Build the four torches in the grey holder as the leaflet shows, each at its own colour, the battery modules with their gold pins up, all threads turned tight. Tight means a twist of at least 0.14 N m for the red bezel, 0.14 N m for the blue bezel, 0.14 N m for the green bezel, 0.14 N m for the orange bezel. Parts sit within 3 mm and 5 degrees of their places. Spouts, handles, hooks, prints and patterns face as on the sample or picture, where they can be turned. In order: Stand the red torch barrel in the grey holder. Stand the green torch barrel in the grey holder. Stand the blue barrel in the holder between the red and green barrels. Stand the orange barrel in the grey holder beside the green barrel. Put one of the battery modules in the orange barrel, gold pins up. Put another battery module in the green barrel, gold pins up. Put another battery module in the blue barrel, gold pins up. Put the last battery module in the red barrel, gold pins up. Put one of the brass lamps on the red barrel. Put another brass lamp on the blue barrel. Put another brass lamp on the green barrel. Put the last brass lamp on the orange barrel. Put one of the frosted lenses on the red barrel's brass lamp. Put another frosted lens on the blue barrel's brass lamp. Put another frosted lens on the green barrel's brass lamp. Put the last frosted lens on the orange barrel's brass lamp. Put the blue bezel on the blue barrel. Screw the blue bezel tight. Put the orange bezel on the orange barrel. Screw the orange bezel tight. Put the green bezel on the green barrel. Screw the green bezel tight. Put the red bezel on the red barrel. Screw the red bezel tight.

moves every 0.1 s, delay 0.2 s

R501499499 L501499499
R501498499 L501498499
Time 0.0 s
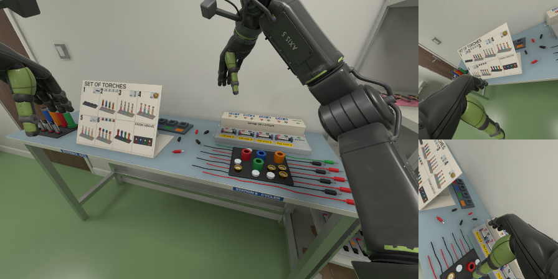C532 R513526374499600500473499596096t515488623i521606624m504606625r487607622l472604602e567528318 L419531323500600500526500403096t515512623i521394624m504394625r487393622l472396602e382520249 E484531

R500494499e500495500 L500494499e500495500
R500489499e500490500 L500489499e500490500
R500484499e500486500 L500485499e500486500
R501481499e500483500 L501481499e500483500
R501477499e499479500 L501477499e501479501
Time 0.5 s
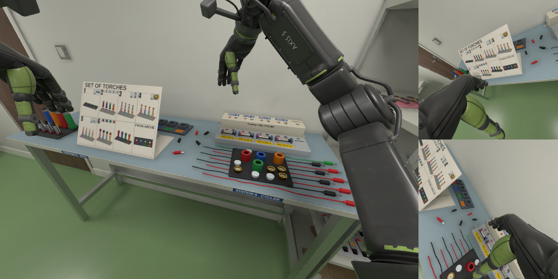C532 R513526374499600500473500596096t515488623i521606624m504606625r487607622l472604602e567528318 L419530323500600500526500403096t515512623i521394624m504394625r487393622l472396602e382520249 E484531

R501474499e497476499 L501473499e502478501
R500476499e498478499 L500476499e501479501
R500479498e500481500 L500479499e500481500
R500480499e500481501 L500480499e500481500
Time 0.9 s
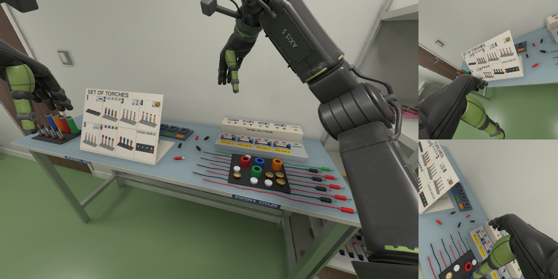C532 R513524374499600500474500596096t515488623i521606624m504606625r487607622l472604602e567527318 L419529323500600500526500403096t515512623i521394624m504394625r487393622l472396602e382519249 E484531

R501479499e500480500 L501479499e500480500
R501480499e500481500 L501480499e500481500
R501481499e500482501 L501481499e500482500
R501480499e500481501 L500480499e500481501
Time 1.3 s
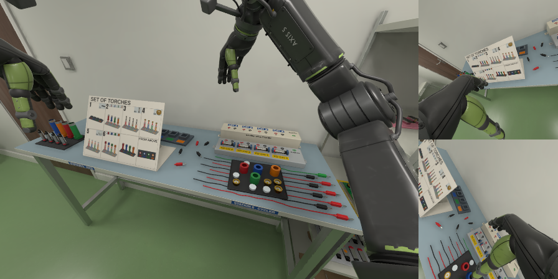C532 R513524374499600500473500596096t515488623i521606624m504606625r487607622l472604602e567526318 L419529323500600500526500403096t515512623i521394624m504394625r487393622l472396602e382519249 E484531

R500478498e499479500 L500478499e500480501
R500478498e499480500 L501479498e500480500
R501480499e500481501 L501480498e500481500
R501479499e500481500 L500479499e500480501
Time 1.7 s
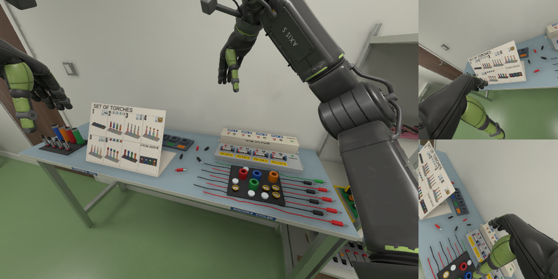C532 R513524374499600500474500596096t515488623i521606624m504606625r487607622l472604602e567527318 L419529323500600500526500403096t515512623i521394624m504394625r487393622l472396602e382519249 E484531

R501478499e499479500 L500478499e500479501
R500477499e499479500 L501478499e500479501
R500479498e500480500 L501478498e500479501
R500479498e500480500 L501479499e500479500
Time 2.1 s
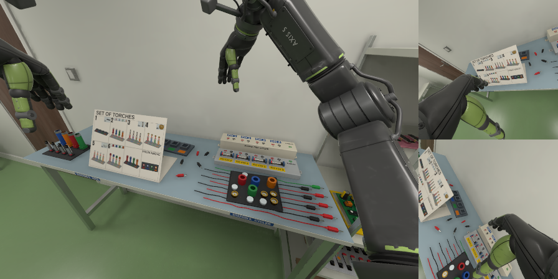C532 R513524374499600500473500596096t515488623i521606624m504606625r487607622l472604602e567527317 L419529323500600500526500403096t515512623i521394624m504394625r487393622l472396602e382519249 E484531

R501478499e500480500 L501478499e500480500
R501478499e499479500 L500478499e500480501
R501479499e500480500 L500479499e500480501
R501479499e500480500 L501479498e500480501
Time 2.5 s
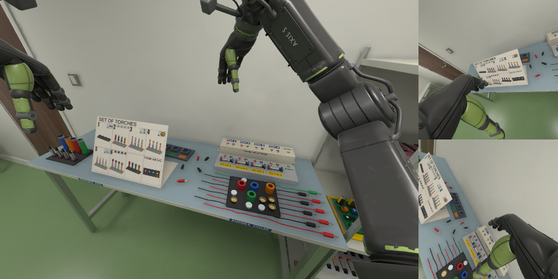C532 R513524374499600500474500596096t515488623i521606624m504606625r487607622l472604602e567527317 L419529323500600500526500403096t515512623i521394624m504394625r487393622l472396602e382519249 E484531

R501479498e499481501 L501479498e500480501
R501481498e500482501 L501481499e499481500
R500485499e502484501 L500485499e498483500
R501490499e501489501 L500490499e498489500
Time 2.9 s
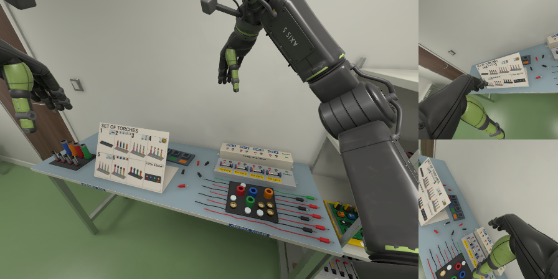C532 R514524374499600500473500596096t515488623i521606624m504606625r487607622l472604602e567527317 L419529323500600500526500403096t515512623i521394624m504394625r487393622l472396602e382519248 E484531

R501495498 L501495499
L501498498
hold
hold
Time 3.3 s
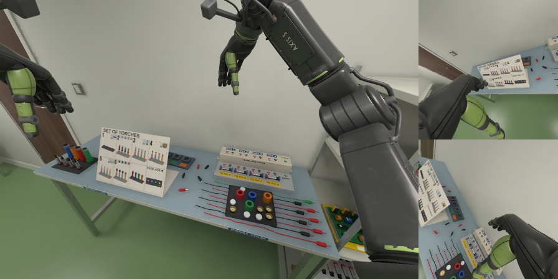C532 R514526374499600500474500596096t515488623i521606624m504606625r487607622l472604602e568528317 L419531323500600500526500403096t515512623i521394624m504394625r487393622l472396602e382520248 E484531

R500498499
hold
R497499494500496500500
R493500486500491500500e506498498
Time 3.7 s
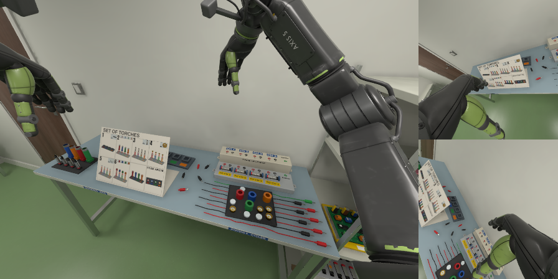C532 R513526374499600500473500596096t515488623i521606624m504606625r487607622l472604602e568528318 L419531323500600500526500403096t515512623i521394624m504394625r487393622l472396602e382520248 E484531

R487501475500485500500e510499497
R481502465500479500500
R478502460500477500500
R478502461500478500500
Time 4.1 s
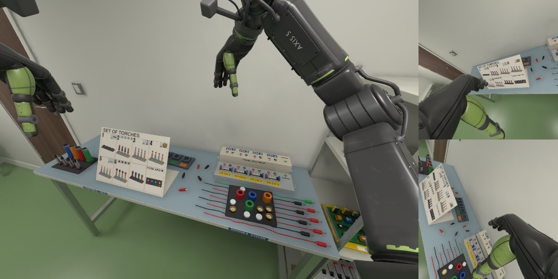C532 R510526368500600500461500592096t515488623i521606624m504606625r487607622l472604602e570528317 L419531323500600500526500403096t515512623i521394624m504394625r487393622l472396602e382520248 E484531

R481502468499481500500
R487501478499486500500
R493500487499493500500
hold
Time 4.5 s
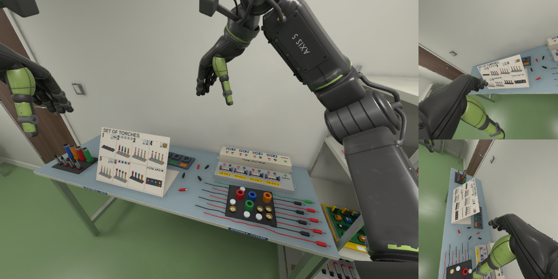C532 R500528353500600501434500575096t515488623i521606624m504606625r487607622l472604602e571530318 L419531323500600500526500403096t515512623i521394624m504394625r487393622l472396602e382520248 E484531

R501499498500499500500
hold
hold
hold
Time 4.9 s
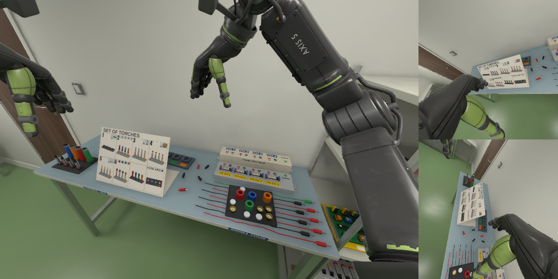C532 R498528349500600500429500570096t515488623i521606624m504606625r487607622l472604602e570530318 L419531323500600500526500403096t515512623i521394624m504394625r487393622l472396602e382520248 E484531

hold
hold
R501498498
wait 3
B502502498
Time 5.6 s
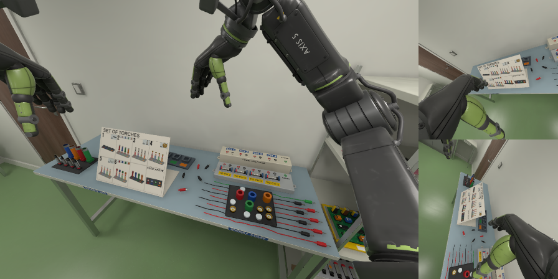C532 R499528349500600500429500570096t515488623i521606624m504606625r487607622l472604602e570530318 L419531323500600500526500403096t515512623i521394624m504394625r487393622l472396602e382520248 E484531

B507506495
B513511490
B519516485
B525521480
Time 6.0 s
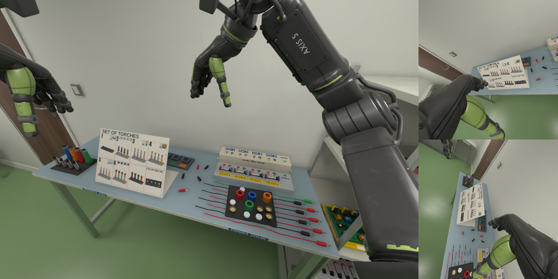C532 R498528350500600500429500570096t515488623i521606624m504606625r487607622l472604602e570530319 L419530323500600500526500403096t515512623i521394624m504394625r487393622l472396602e381520248 E484531

B531526475
B536530471
B541533468
B544536465
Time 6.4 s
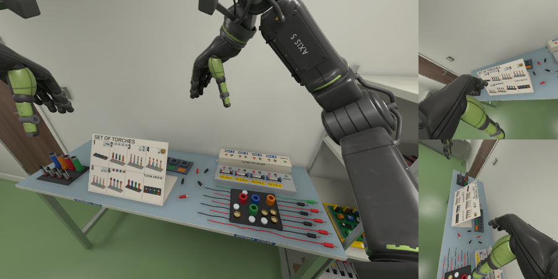C532 R498528350500600500429500570096t515488623i521606624m504606625r487607622l472604602e571530318 L418531323500600500526500403096t515512623i521394624m504394625r487393622l472396602e383520246 E484531

B547539463
B550541460
B553542458
B555543457
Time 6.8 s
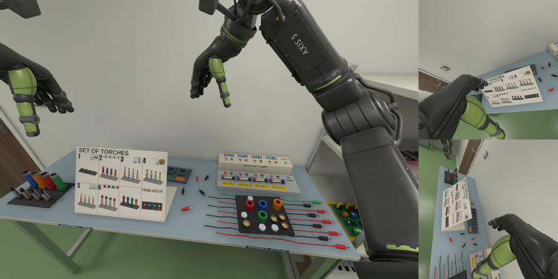C532 R498528350500600500429500570096t515488623i521606624m504606625r487607622l472604602e572530317 L419531323500600500526500403096t515512623i521394624m504394625r487393622l472396602e384520245 E484531

B555544457
B555544457
B553543459
B552542460
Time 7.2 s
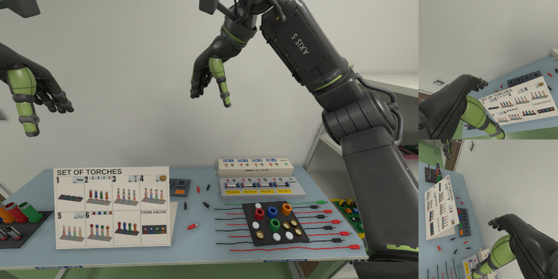C532 R499528350500600500429500570096t515488623i521606624m504606625r487607622l472604602e572530317 L419531323500600500526500403096t515512623i521394624m504394625r487393622l472396602e385520244 E484531

B549539461
B545537464
B541534467
B537531470
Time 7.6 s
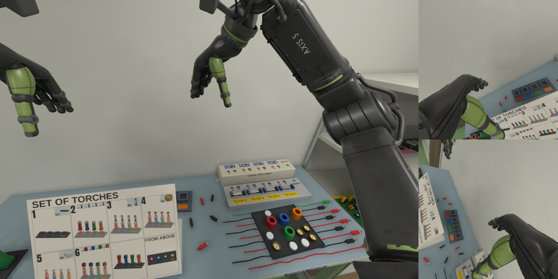C532 R499528349500600500429500570096t515488623i521606624m504606625r487607622l472604602e573530317 L419531323500600500526500403096t515512623i521394624m504394625r487393622l472396602e385520245 E484531

B533527474
B528523478
B522518483
B516514487
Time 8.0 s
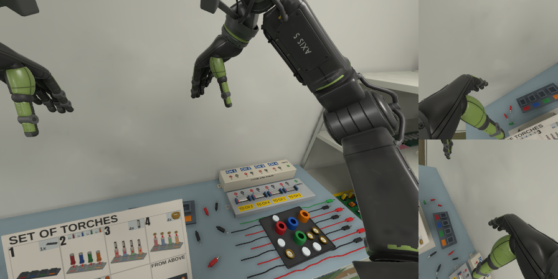C532 R499528349500600500429500570096t515488623i521606624m504606625r487607622l472604602e573530317 L419531322500600500526500403096t515512623i521394624m504394625r487393622l472396602e384520246 E484531

B510508492
hold
hold
hold
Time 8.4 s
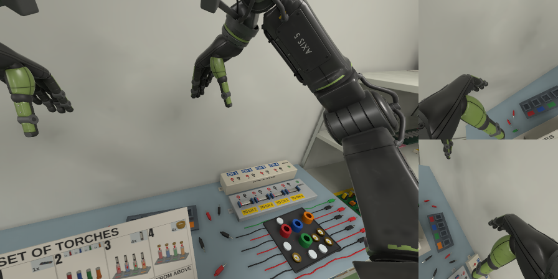C532 R499528349500600500429500570096t515488623i521606624m504606625r487607622l472604602e572530317 L419531322500600500526500403096t515512623i521394624m504394625r487393622l472396602e383520247 E484531

hold
hold
hold
hold
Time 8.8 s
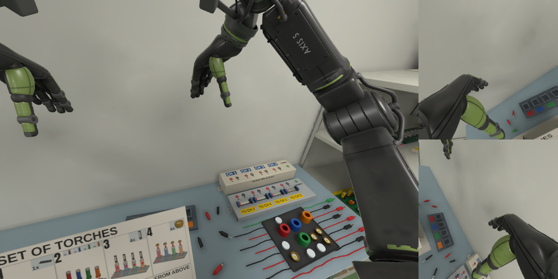C532 R499528349500600500429500570096t515488623i521606624m504606625r487607622l472604602e570530318 L419530323500600500526500403096t515512623i521394624m504394625r487393622l472396602e381520248 E484531

hold
hold
hold
E502501
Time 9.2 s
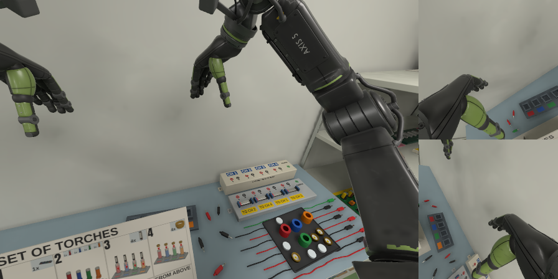C532 R499528349500600500429500570096t515488623i521606624m504606625r487607622l472604602e571530318 L419531323500600500526500403096t515512623i521394624m504394625r487393622l472396602e382520248 E484531

E517505
E546513
E580523
E610532
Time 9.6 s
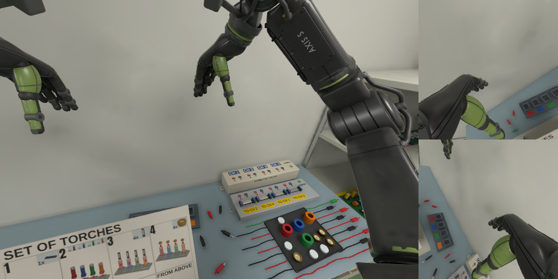C532 R503528349500600500431500573096t515488623i521606624m504606625r487607622l472604602e574530315 L422530326500600500522500403096t515512623i521394624m504394625r487393622l472396602e383520253 E487532

E628538
E632539
E622536
E598529
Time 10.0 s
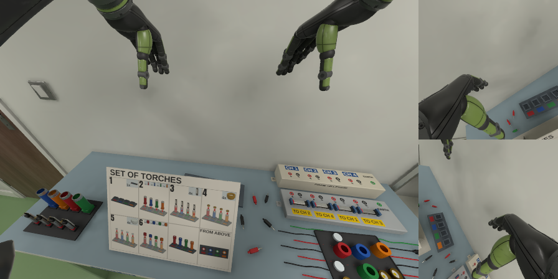C540 R557525335500600500472500596096t515488623i521606624m504606625r487607622l472604602e605527273 L475528351500600500476500403096t515512623i521394624m504394625r487393622l472396602e406517303 E513540

E562518
hold
hold
hold
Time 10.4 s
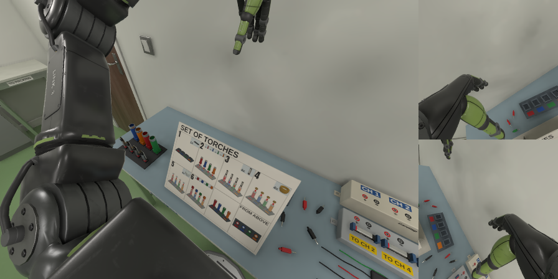C547 R594522304500600500512500599096t515488623i521606624m504606625r487607622l472604602e613525228 L524525351500600500440500420096t515512623i521394624m504394625r487393622l472396602e443514335 E537547

hold
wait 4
Li501500500m501500500r500516501l500505502
Li502500500r500543492l502529507
Li502500500m502500500r502561465l506557491
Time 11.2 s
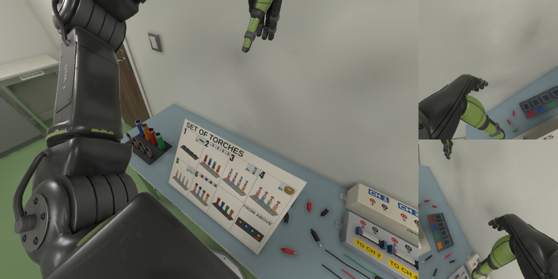C547 R596522302500600500514500599096t515488623i521606624m504606625r487607622l472604602e613525226 L527525351500600500438500422096t515512623i521394624m504394625r487393622l472396602e445514336 E538547

Lr503546448l507557463
Ll504530455
Lr501503482l500506469
Ll500500491
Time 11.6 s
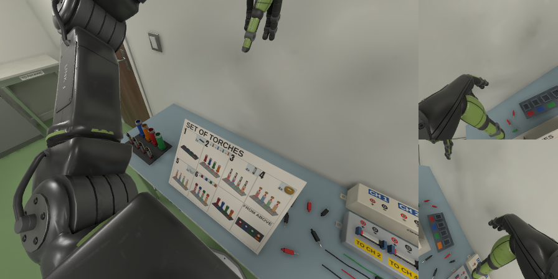C547 R596522302500600500514500599096t515488623i521606624m504606625r487607622l472604602e613525226 L527525351500600500438500422096t515512623i523395624m506394625r489458587l478455592e445514336 E538547

L499500499t500497501i500504501m500504500r500499496l501500496
L493505501500501500500t500488501i500515501m500512500
L485512504500502500500m500512500l500499498
L474522508500504500500t500488500i501511500m500512500
